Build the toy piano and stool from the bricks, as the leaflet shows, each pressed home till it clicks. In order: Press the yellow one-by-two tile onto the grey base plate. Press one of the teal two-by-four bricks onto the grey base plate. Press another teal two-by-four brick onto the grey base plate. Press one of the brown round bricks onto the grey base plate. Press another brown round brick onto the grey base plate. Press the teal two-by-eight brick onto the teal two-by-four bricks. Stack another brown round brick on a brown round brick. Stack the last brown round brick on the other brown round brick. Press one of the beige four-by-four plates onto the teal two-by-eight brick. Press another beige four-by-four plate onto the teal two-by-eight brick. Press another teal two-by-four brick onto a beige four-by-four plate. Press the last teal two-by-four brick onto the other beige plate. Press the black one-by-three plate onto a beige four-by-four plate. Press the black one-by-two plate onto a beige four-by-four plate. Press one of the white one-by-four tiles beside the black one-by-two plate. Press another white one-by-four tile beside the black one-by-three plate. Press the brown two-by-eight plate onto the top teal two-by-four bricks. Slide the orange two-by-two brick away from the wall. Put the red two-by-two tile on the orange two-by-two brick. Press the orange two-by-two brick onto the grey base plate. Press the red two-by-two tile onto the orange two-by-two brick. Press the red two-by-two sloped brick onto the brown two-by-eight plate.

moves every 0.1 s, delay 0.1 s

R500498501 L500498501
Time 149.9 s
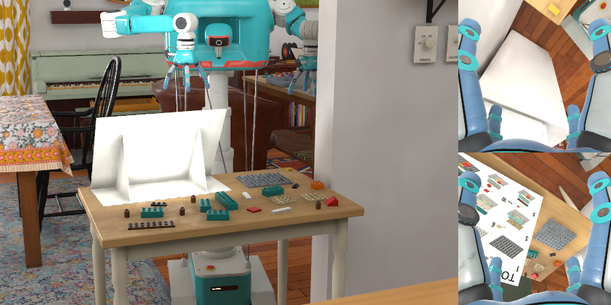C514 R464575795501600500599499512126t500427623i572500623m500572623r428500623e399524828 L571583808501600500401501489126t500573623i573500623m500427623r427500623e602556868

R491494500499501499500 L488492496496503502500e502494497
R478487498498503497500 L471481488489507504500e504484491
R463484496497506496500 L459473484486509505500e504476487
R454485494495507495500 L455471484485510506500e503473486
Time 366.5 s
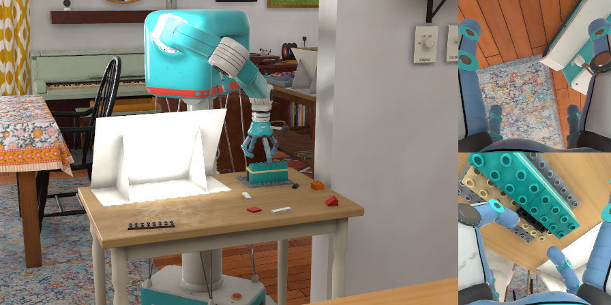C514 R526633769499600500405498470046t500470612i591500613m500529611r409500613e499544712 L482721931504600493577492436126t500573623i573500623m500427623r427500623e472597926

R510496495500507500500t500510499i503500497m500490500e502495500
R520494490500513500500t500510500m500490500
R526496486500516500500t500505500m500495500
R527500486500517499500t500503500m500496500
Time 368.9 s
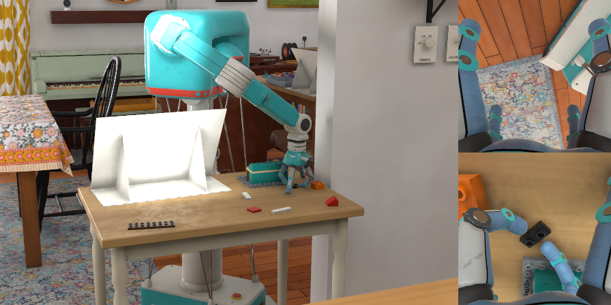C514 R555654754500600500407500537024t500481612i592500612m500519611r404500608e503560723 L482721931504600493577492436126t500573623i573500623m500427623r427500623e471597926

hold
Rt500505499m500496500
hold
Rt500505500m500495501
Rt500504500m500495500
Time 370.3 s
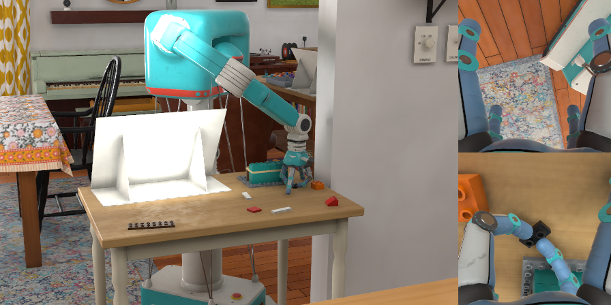C514 R555654754500600500407500537011t500488611i590500614m500512611r409500613e503560723 L482721931504600493577492436126t500573623i573500623m500427623r427500623e471597926

R500484500m500494496r506500504
R500483500r506500504
R500488500r506500503
R500494500
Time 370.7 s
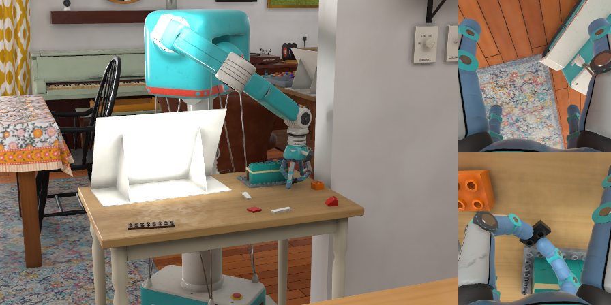C514 R555649754500600500407500537010t500488611i587500616m500512612r416500617e504556721 L482721931504600493577492436126t500573623i573500623m500427623r427500623e472597926

hold
hold
R502502487500499500500
R504506476500497500500
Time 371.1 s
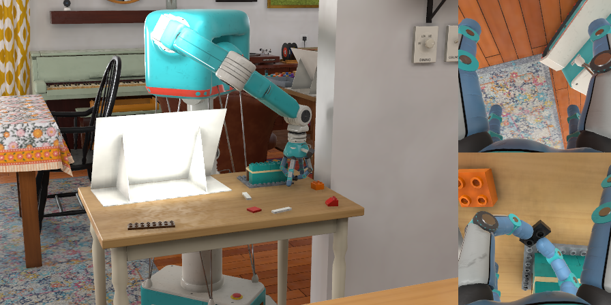C514 R555647754500600500407500537010t500488611i587500616m500512611r420500619e504555721 L482721931504600493577492436126t500573623i573500623m500427623r427500623e472597926

R503509475
R503510482500498500500
R501510490
R500510497t500503498m500496497r501500501
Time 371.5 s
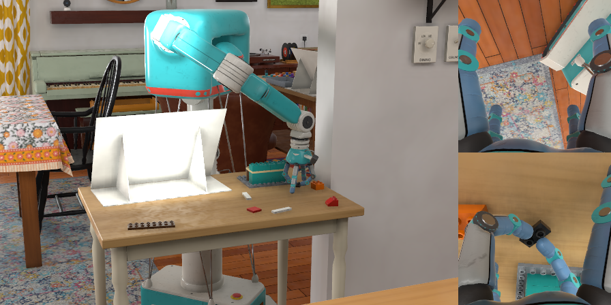C514 R556651745500600500406500534010t500488611i587500616m500512611r420500619e502557720 L482721931504600493577492436126t500573623i573500623m500427623r427500623e472597926

R500506500t500501499m500498499r501500500
Rt500499500m500501500r501500500
Rt500498500m500502500
Rt500496500m500504500
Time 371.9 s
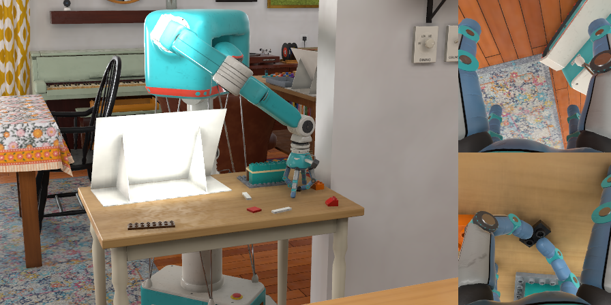C514 R556654744500600501406500533011t500488611i587500616m500512611r420500619e502559721 L482721931504600493577492436126t500573623i573500623m500427623r427500623e472597926

Rt500495500m500505500r501500501
Rt500495500i505500497m500505500r495500498
Ri507500495r489500493
Rr489500493
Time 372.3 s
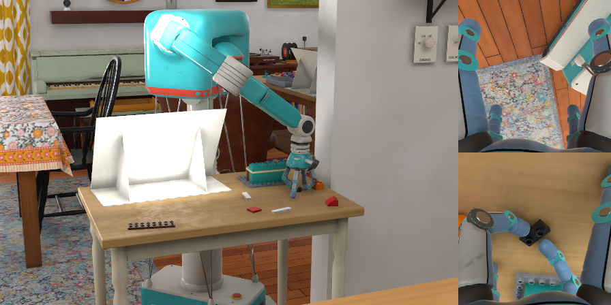C514 R556654744500600501406500533020t500483611i587500616m500516611r418500618e501559721 L482721931504600493577492436126t500573623i573500623m500427623r427500623e472597926

Ri506500495r488500491
R499498500i504500496
R500493500i503500497r496500497
R500487499i502500498
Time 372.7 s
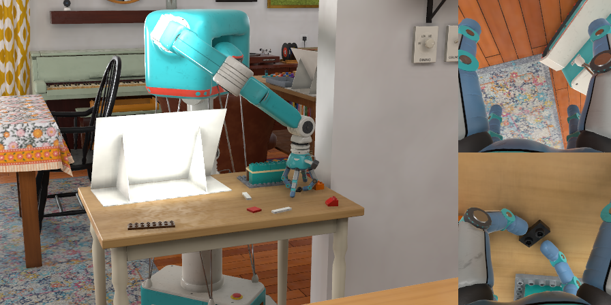C514 R556654744500600500406500534024t500481611i594500611m500518611r405500609e502559721 L482721931504600493577492436126t500573623i573500623m500427623r427500623e472597926

R500480500
R500478500
R500486500
hold
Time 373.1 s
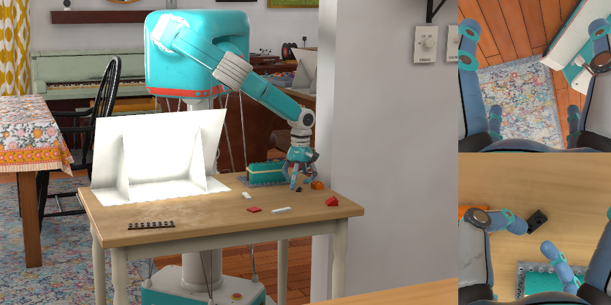C514 R556647744500600500406500534024t500481611i596500609m500518611r404500609e501554718 L482721931504600493577492436126t500573623i573500623m500427623r427500623e472597926

hold
hold
R499486500500496500500t500497500m500503500
R499474500500491500500
R500475500500487500500
